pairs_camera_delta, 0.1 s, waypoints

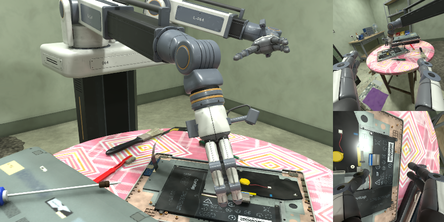R 105 138 546, 20 97 -14, -14 -12 -98, 86, tips 0 -52 145, 12 50 147, -12 50 147. L 289 -181 965, -40 38 -83, -86 14 48, 126, tips 0 75 145, 12 -74 147, -12 -74 147. Camera 367, 0 -94 -34

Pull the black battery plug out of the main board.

R: position x=+0 y=+3 z=-4 rotation rx=+0.1 ry=-0.4 rz=-0.2 grip=-1 thumb thumb_x=+0 thumb_y=+1 thumb_z=+1 index index_x=+0 index_y=+0 index_z=+0 middle middle_x=+0 middle_y=+0 middle_z=+0 | L: position x=-1 y=+0 z=+0
